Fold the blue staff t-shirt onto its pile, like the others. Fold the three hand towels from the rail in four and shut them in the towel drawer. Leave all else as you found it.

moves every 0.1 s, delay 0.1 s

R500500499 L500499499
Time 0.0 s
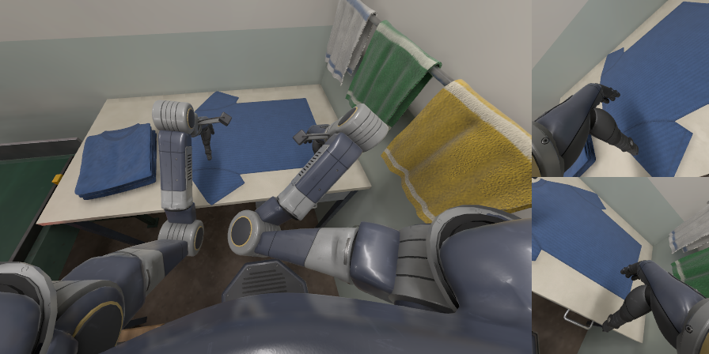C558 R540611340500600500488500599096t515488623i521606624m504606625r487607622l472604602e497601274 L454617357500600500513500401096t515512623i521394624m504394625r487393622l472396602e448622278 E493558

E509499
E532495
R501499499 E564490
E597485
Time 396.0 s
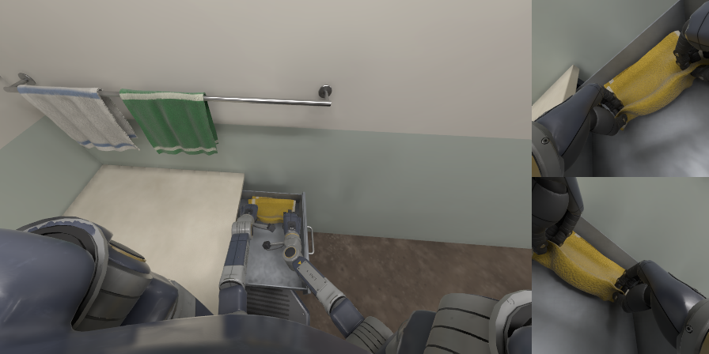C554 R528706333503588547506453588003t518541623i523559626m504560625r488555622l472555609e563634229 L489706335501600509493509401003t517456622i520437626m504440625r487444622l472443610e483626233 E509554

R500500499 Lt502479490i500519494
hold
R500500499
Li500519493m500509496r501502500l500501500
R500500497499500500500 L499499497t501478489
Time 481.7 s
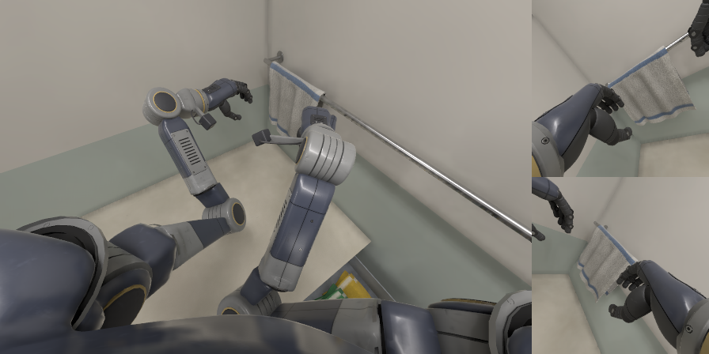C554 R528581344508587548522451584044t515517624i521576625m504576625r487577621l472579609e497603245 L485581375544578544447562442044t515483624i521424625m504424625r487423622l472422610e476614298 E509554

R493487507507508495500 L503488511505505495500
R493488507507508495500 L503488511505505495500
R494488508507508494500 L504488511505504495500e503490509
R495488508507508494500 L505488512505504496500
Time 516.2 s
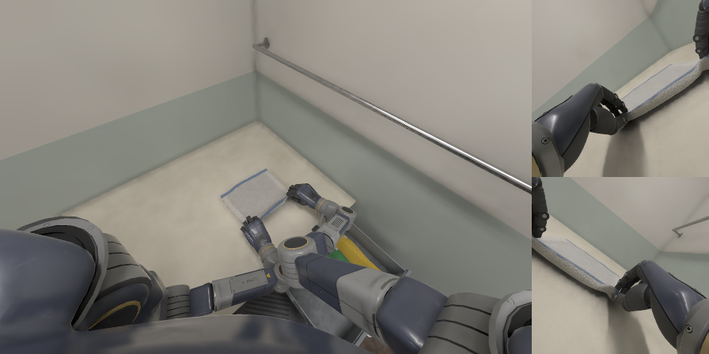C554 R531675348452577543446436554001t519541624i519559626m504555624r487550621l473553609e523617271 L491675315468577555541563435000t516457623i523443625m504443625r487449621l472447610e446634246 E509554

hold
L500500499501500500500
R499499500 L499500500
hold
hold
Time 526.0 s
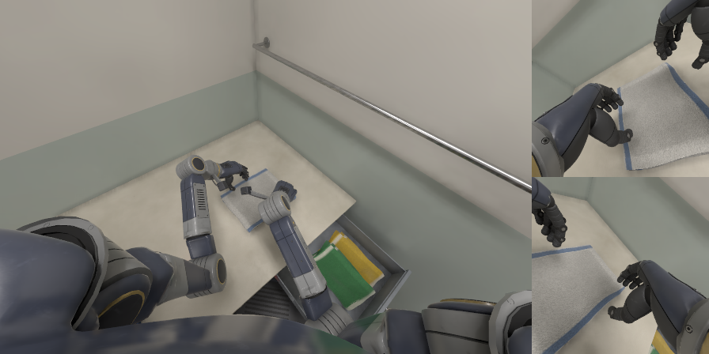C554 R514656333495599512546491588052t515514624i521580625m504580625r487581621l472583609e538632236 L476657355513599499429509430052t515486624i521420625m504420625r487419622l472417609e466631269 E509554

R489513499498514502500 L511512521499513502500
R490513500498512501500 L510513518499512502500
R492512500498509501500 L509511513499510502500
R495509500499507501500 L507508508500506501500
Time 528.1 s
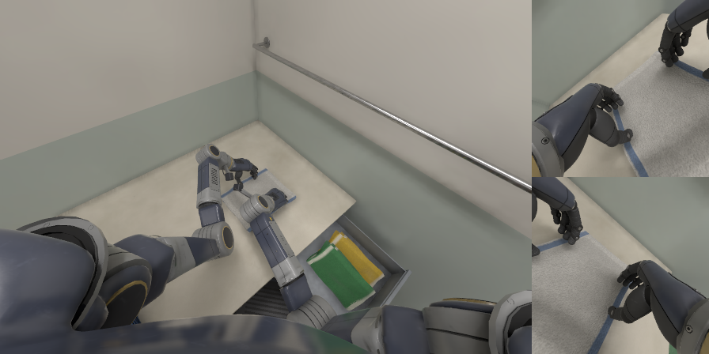C554 R508671335496599509565496576052t515514624i521580625m504580625r487581621l472583609e530629239 L482671366508599493415504447052t515486624i521420625m504420625r487419622l472417609e468625284 E509554

R501511500 L500511499
R500511499 L500511499
R500511498 L501511499
R501508499 L501508499
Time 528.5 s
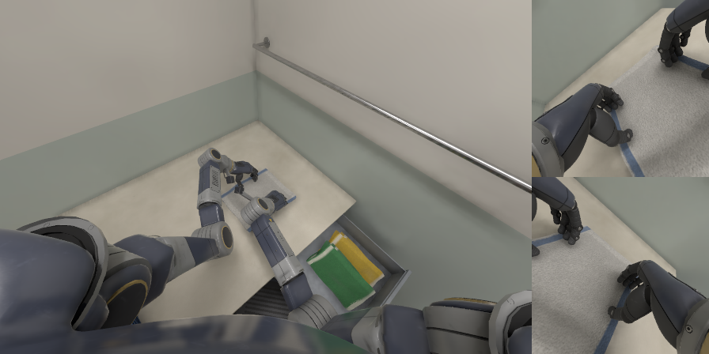C554 R508676335496599510565496576052t515514624i521580625m504580625r487581621l472583609e531629240 L482676366508599494415504447052t515486624i521420625m504420625r487419622l472417609e467626284 E509554

R501505499 L500505499
R501505499 L500504499
R501505499 L500505499500500500500
Lt500501501
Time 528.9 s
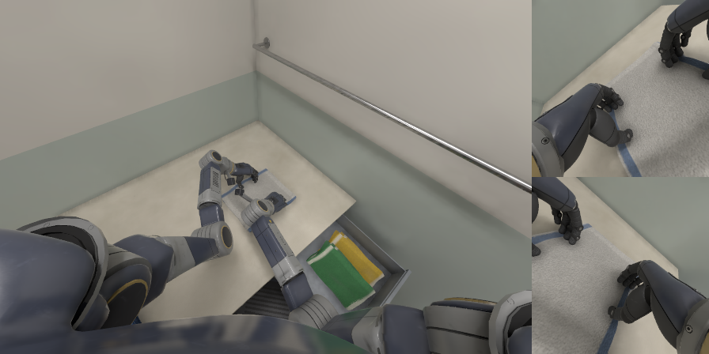C554 R508678336496599510565495576052t515514624i521580625m504580625r487581621l472583609e531630240 L482678367508599494415504447052t515486624i521420625m504420625r487419622l472417609e467625285 E509554

Rr500496500l500497500 Lt500500501r500503500l500503500
Rt501508500i500496500m500498500r500494500l500494500 Lt500492500i500504500m500502500r500506500l500506500
Rt501516498i500492499m500496499 Lt500483498i500508500m500504500
Rt501521497i499489499m500494499r500497500 Lt501477496i499511499m500506499
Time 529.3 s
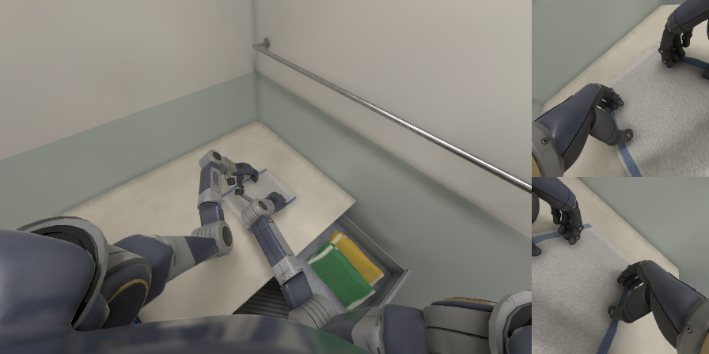C554 R508678336495599510564496576043t516519624i521577625m504579625r488576621l472578609e531630241 L482678367508599494415504447044t516481624i521423625m504421625r487424622l472422609e467625285 E509554

Rt501520496i499489499m500493499r500496500l500496500 Lt501479495i499512498m500507499r500504500l500504500
Rt500510498m500493500r500495500l500495500 Lt500490498m500507500r500506500l500506500
R501503498t500502500i500496500m500494500r500494501l500493500 Lt500500501i500504500r500507500l501507500
Rt499496501r500494501l500494500 Lt499505503i500501501r500506500l501505500
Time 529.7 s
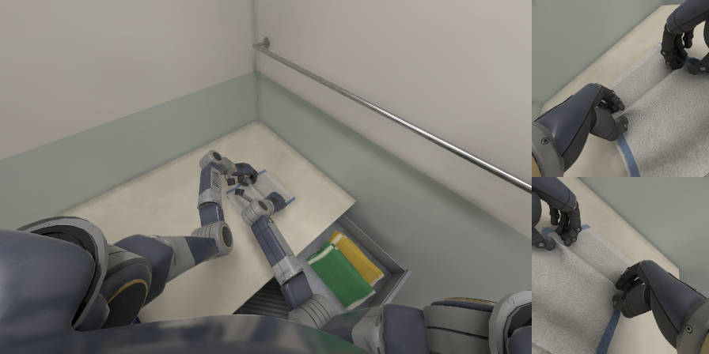C554 R508678336496599510565495576020t516535621i520568624m504572624r488570621l472572609e531630240 L482678367509599494415505448018t516464621i520433624m505429624r487430622l472429609e467625284 E509554

Rt499495501i500499500r500495500l500495500 Lt499506502m500502501r500505500l500504500
Rt499495501m500497500 Ll500503500
Rt499495502i500501501m500499501r499500500l500501500 Lt499506501i500499500r500501500l500500501
Rt499492502i500504501m500502501r500504500l500505500 Lt499509501i500496500m499498500r500496500l500495500
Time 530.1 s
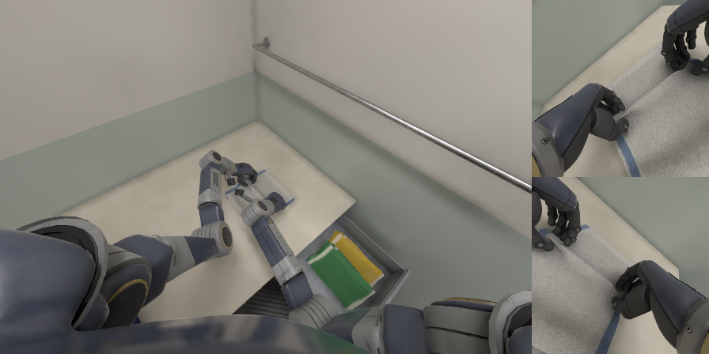C554 R508678336496599510565495576023t516531622i521567625m504570625r488567621l472568609e531630240 L482678367509599494415505448021t516468623i521433625m505431625r487434622l472432609e467626284 E509554

Rt499490502i500506501m500503501r500507500l500508500 Lt499511502i500494501m499496501r500493500l500492500
Rt500490501r500507500 Lt500511502r500493500
Rt500490501i501505500m500502500r500506500 Lt500510502i501495501m500497501r500494500
Rt499491501m499502500 Lt500510501i501496500m500497501
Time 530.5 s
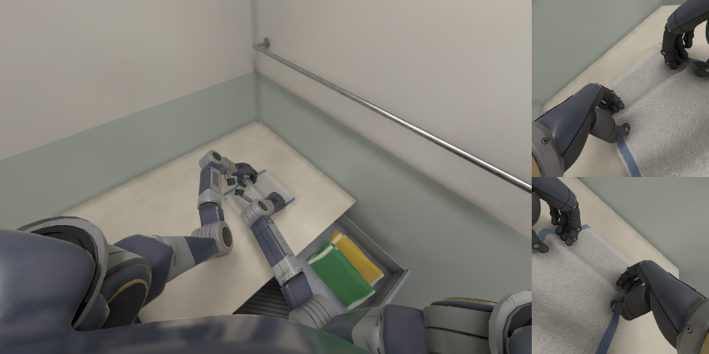C554 R508678336496599510565495576034t516524624i521573625m504573625r488573621l472575609e531630241 L482678367509599494415505447033t515476624i521428626m504428625r487426622l472425609e467625285 E509554

Rt499492501r500503501 Lr501497500
Rt499497501i500498500m499498500r500499501l500498500 Lt499503500i500500499m499499500r500503500l500503500
Rt500507499i499496499m500499500r500495500l500495500 Lt500494500i500504500m500501500r500508500l500506500
Rt501517496i499491498m500496499r500495500 Lt500486498i500508499m500504499
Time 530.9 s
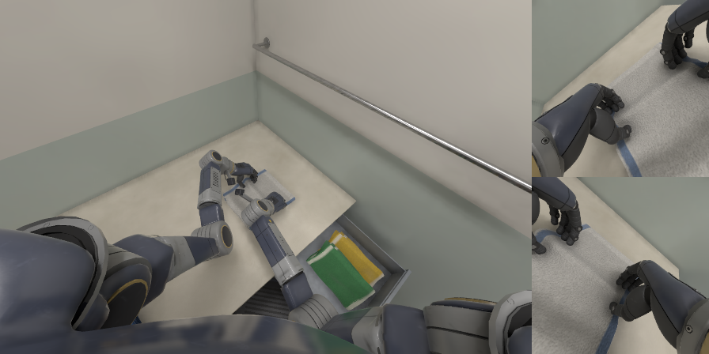C554 R508678336495599510565495576035t515522624i521572625m504573625r488573622l472573609e531630240 L482678367509599494415504447036t515478624i521427625m504427625r487428622l472427609e467625285 E509554

Rt502525493i499488497m500494498r500496500 Lt501477495i499512498m500506499
Rt502522494i500489498m500494499r500497500l501498500 Lt502475492i499513497m500507499l500502500
Rt501515495i500491498m500494499r500496500l501497500 Lt501485495m500506499r500503500l500503500
Rt500506498i500493499m500495500r500495500l500496500 Lt500496499i500506499m500504500r500504500l500504500
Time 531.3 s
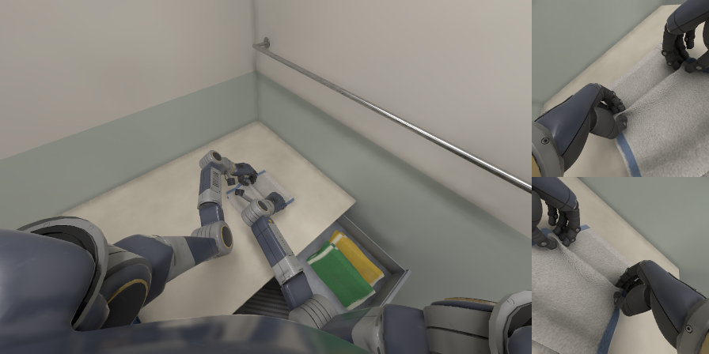C554 R508678336496599510565495576008t517543619i521564623m504568624r488568621l473569609e531630240 L482678367509599494415505448010t516459620i521436624m505432624r488434621l472432609e467625284 E509554

Rt499500500i500496499r499495500l500496500 Lt500501501i500504500m500502500l500504500
Rt499500501i500496500l500496500 Lr500503500
Rt499499501i500497500m500497500r500496500 Lt499502501i500503500r500503500l500502500
Rt500506499i500494499m500496500 Lt500496499i500506499m500503500
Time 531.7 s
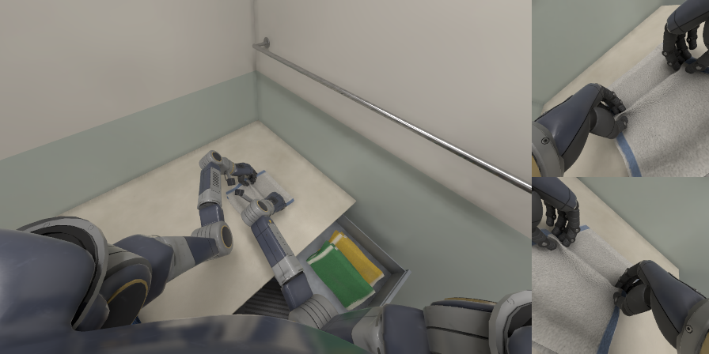C554 R508678336496599510565495576009t517540621i521562624m504566624r487564622l473564609e531630240 L482678367509599494415505448012t516462622i521437625m505434624r487437622l472436609e467625284 E509554

Rt500509497i500493498m500495499r500497500l500498500 Lt500492497i500507498m500504500l500501500
Rt501516493i500489496m500493498r500497500 Lt501484493i500511496m500506499r500502500l500501500
Rt501516493i499489497m500492498r500496500l500498500 Lt502481492i499513495m500507498r500502500l500502500
Rt501516492i499488496
Rt501516492l500499500 Lt501482492i499513496m500506498r500502500
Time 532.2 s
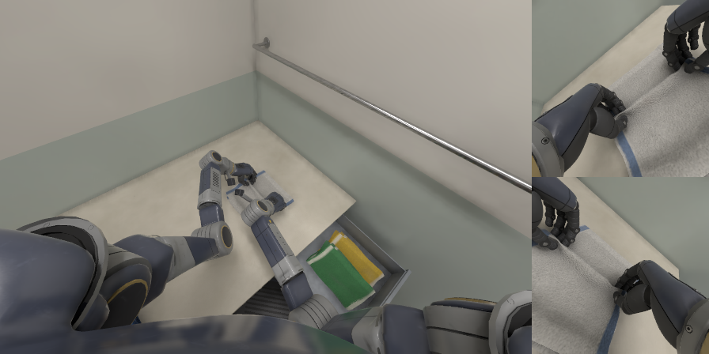C554 R508678336496599510564495576004t517543621i521561624m504563624r488562622l473562609e531630240 L482678367509599494415505448007t517459621i521438624m505436624r487439622l472438609e467626284 E509554

Rt501517492i500487496m501493498r500497499l500498500 Li500514496m500507498
Lr500502500l500501500
Rm500492498 Lt501482492i500515495r500503500
Rt501518492r500497500l500499500 Lt501481492m500507498l500502500
Ri499487495r500497500
Rt501519491i499486495m501492497r500497500l500499500 Li499515495m500508498
Rl500499500 Lt501481491r500503499
Rr500497499 Li499516494
Lt501480491l501501500
Lm500508497
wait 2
